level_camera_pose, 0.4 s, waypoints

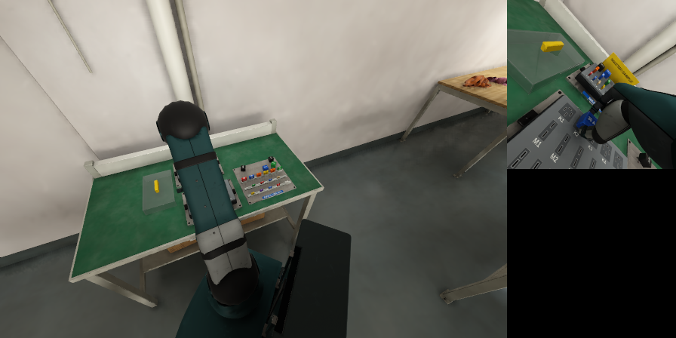R -274 738 583, 2 100 1, -45 0 89, 12, tips 15 28 124, 15 67 125, 6 45 63. Base. Head -68 46. Camera 1619, 0 72 69, 100 0 0
R432685396502600501455500589012t500500500i500500500m500500500 B500500500 E500500

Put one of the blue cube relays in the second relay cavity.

R432686396502600501455500589000t503532487i505470488m500500501 E501500
